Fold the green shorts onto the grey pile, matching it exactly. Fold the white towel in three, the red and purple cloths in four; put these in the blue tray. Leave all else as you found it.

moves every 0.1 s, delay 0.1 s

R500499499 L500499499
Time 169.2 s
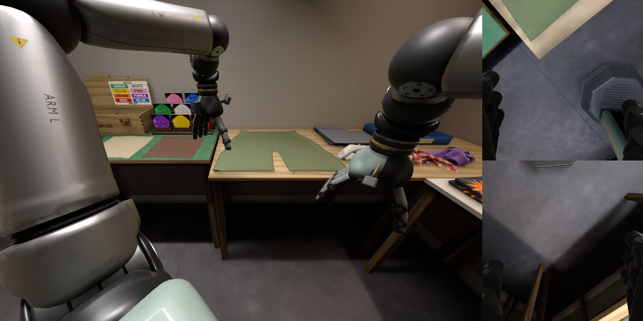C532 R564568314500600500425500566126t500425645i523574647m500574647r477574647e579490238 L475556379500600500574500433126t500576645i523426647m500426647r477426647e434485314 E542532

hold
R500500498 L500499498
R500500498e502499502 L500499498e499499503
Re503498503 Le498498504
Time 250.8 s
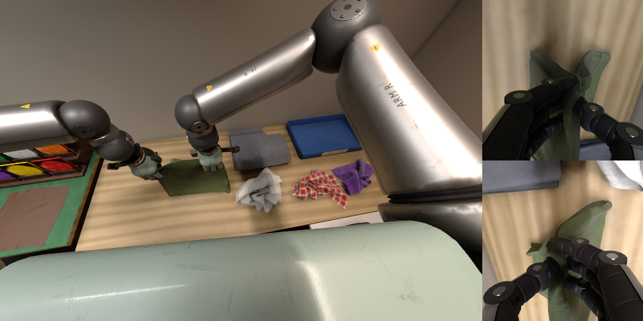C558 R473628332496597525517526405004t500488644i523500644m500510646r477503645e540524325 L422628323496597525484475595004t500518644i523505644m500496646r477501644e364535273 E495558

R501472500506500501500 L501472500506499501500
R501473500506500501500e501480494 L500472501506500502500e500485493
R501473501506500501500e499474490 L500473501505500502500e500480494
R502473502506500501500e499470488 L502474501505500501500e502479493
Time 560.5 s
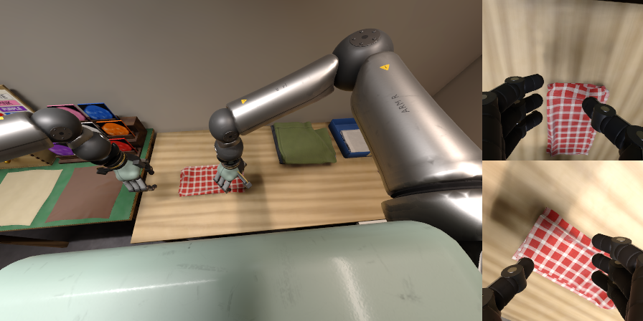C558 R490641320500600509424505435063t500459645i523539647m500540647r477540646e554538330 L409639319514599507491495599042t500531645i523471646m500471647r477471646e358542259 E495558

R495493503500515502500e496499499 L490490506501500499500
R496493503500514501500e495493499 L490490505501500499500
R497495502500509501500e496493499 L493493502500500499500
hold
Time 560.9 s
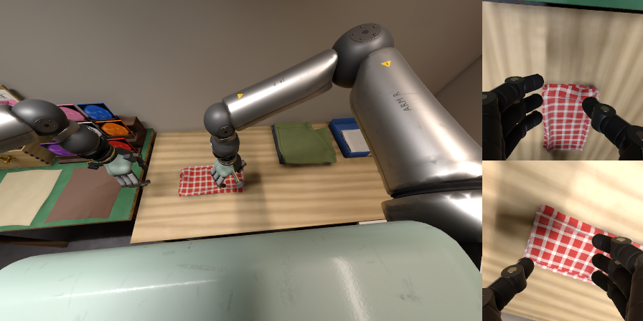C558 R488639322499600509413504450063t500459645i523539647m500540647r477540646e553536330 L405635321516598507491494599042t500531645i523471646m500471647r477471646e357542256 E495558

hold
hold
hold
L501499499
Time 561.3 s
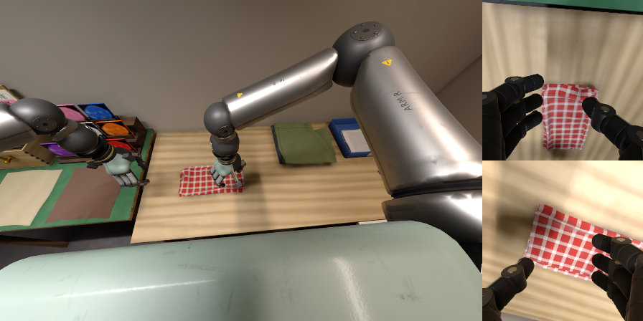C558 R488639322499600508413503451063t500459645i523539647m500540647r477540646e553536330 L405635321516599507491495599042t500531645i523471646m500471647r477471646e357542256 E495558

R495504501500503500500t500497500i500503500m500502500r500502500
R486514506499508500500
R480521510498511501500i500502500
R477522512497512501500
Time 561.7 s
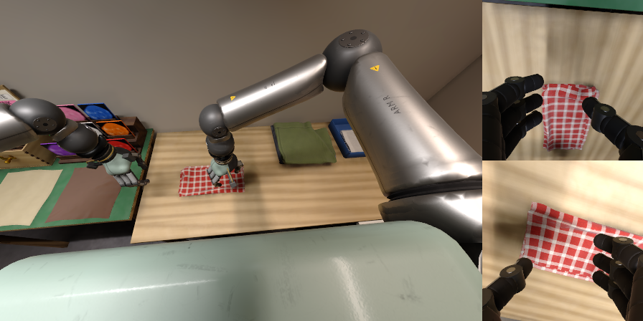C558 R482644325499600507409502459067t500457645i523542647m500541647r477541646e548541330 L405635321516599507491494599042t500531645i523471646m500471647r477471646e357542257 E495558

R477522512497512501500
R478522511498512501500
R478521510498513501500
R478521511498513501500
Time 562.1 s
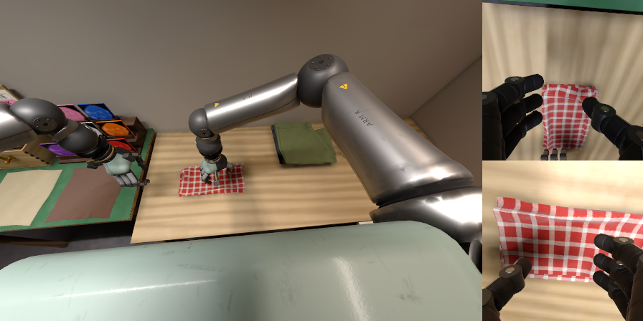C558 R472654330500600502403500477067t500457645i523542647m500541647r477541646e538550328 L405635321516599507491494599042t500531645i523471646m500471647r477471646e357542256 E495558

R481521510498510502500
R488520506499507502500
R493518504500504502500
R494517503501503502500
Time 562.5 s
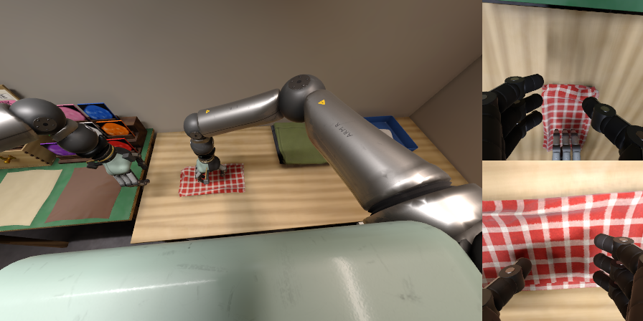C558 R466663333498600500401498489067t500457645i523542647m500542647r477541646e533558326 L405635321516599507491494599042t500531645i523471646m500471647r477471646e357542256 E495558

R495515502501502501500
R498512500e493506496
R500509500e494504498
R501508499e497505498
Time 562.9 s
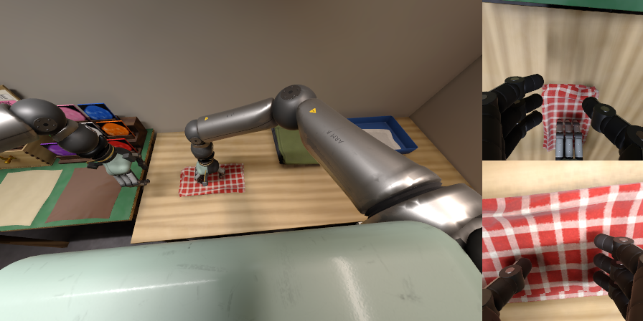C558 R464669334497600500400497491067t500457645i523542647m500542647r477541646e530561325 L405635321516599507491494599042t500531645i523471646m500471647r477471646e357542256 E495558

R502506499
hold
R501500499
hold
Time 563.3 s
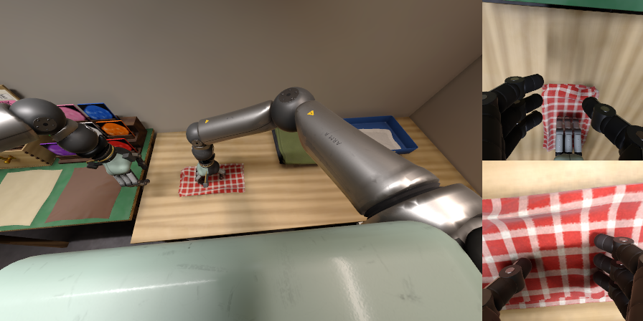C558 R464671334497600500400497491067t500457645i523542647m500542647r477541646e530562325 L405635321516599507491494599042t500531645i523471646m500471647r477471646e357542256 E495558

R501499499
R501500499
R501501499
R501502499
R501502499
R501502499
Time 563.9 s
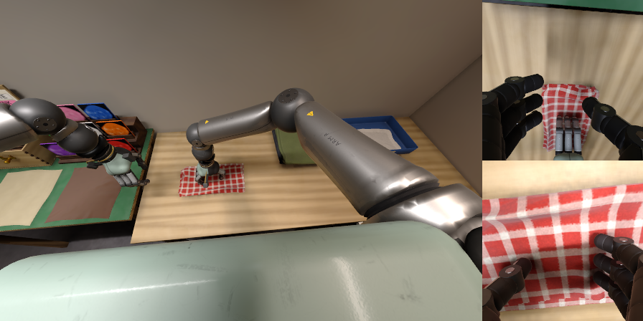C558 R464672334497600500400497491067t500457645i523542647m500542647r477541646e530563324 L405635321516599507491494599042t500531645i523471646m500471647r477471646e357542256 E495558

R501502499
R501502499
R501502499
R501502499
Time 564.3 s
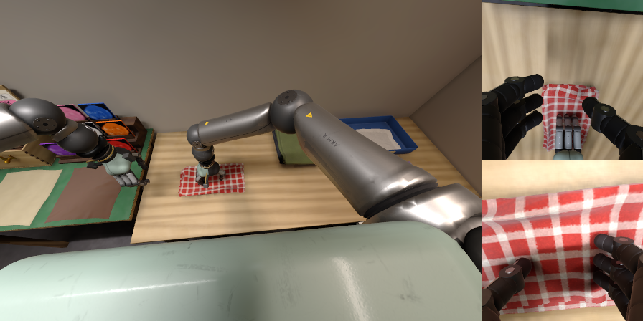C558 R464673334497600500400497491068t500456645i523542647m500542647r477541646e529564324 L405635321516599507491494599042t500531645i523471646m500471647r477471646e357542256 E495558

hold
hold
hold
R502502499t500503500i500496500m500497500r500496500
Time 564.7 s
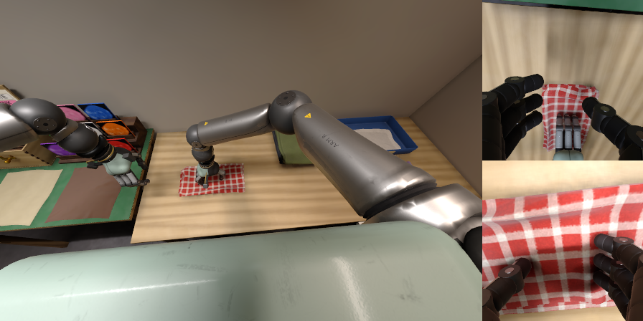C558 R464673334498600500400498491068t500456645i523542647m500542647r477541646e529564324 L405635321516599507491494599042t500531645i523471646m500471647r477471646e357542257 E495558

Rt500505500i500495500m500495500r500495500
Rr500495500
Rt500505500i500495500m500495500r500495500
R501502500t500505500i500495500m500495500r500495500
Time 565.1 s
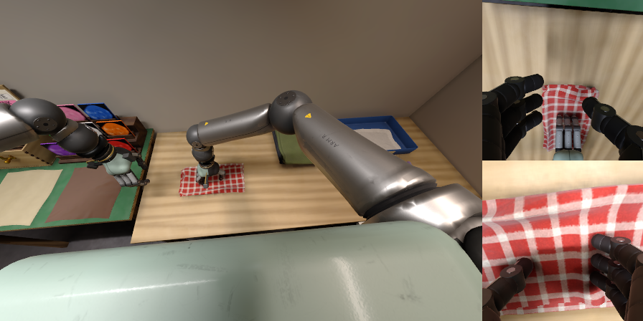C558 R464673334497600500400497491061t500459645i523538647m500538647r477537647e529564324 L405635321516599507491494599042t500531645i523471646m500471647r477471646e357542257 E495558

Rt500505500i500495500m500495500r500495500
Rt500505500i500495500m500495500r500495500
Rt500505500i500495500m500495500r500495500
Rt500505500i500495500m500495500r500495500
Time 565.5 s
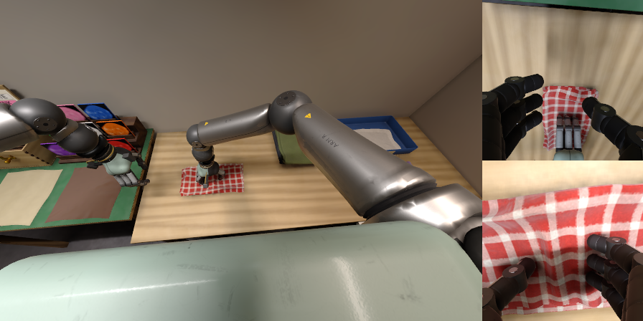C558 R464673334497600500400497491054t500462645i523533647m500533647r477531647e529564324 L405635321516599507491494599042t500531645i523471646m500471647r477471646e357542257 E495558

Rt500505500i500495500m500495500r500495500
Rt500505500i500495500m500495500r500495500
Rt500505500i500495500m500495500r500495500
Rt500505500i500495500m500494500r500495500
